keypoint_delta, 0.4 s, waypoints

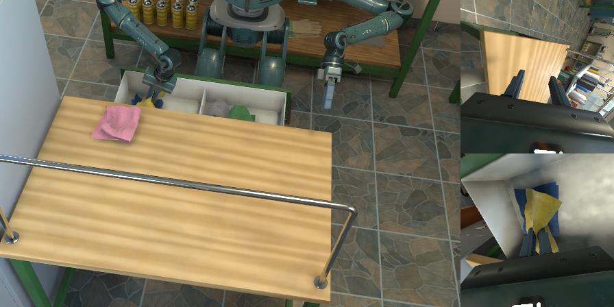R -190 1451 1371, -36 93 3, 93 36 -10, 8. L 399 1253 1181, -10 65 -75, -8 -76 -65, 49. Base. Camera 2210, 6 79 61, 100 -7 0

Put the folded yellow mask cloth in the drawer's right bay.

R559532493505502500497499501 B500500500
